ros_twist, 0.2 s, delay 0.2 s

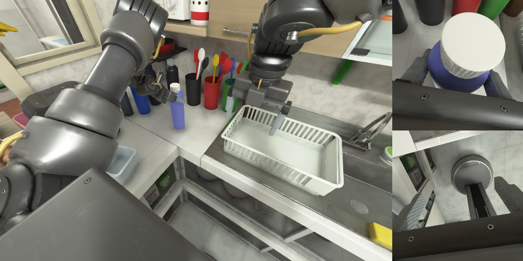R 449 91 373, 0 0 -100, 0 -100 0, 110. L 629 501 208, 76 -10 -64, -12 -99 0, 74. Head 33 45. Camera 119 46 639, 59 39 -70, 55 -84 0

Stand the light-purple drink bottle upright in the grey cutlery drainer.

right_twist: {linear: {x: 0.000, y: 0.000, z: 0.000}, angular: {x: 0.00, y: 0.00, z: 0.00}}
right_gripper: {position: 0.110}
left_twist: {linear: {x: -0.191, y: 0.018, z: 0.118}, angular: {x: 0.01, y: 0.01, z: -0.13}}
left_gripper: {position: 0.071}
head: {pan: 0.00, tilt: 0.00}
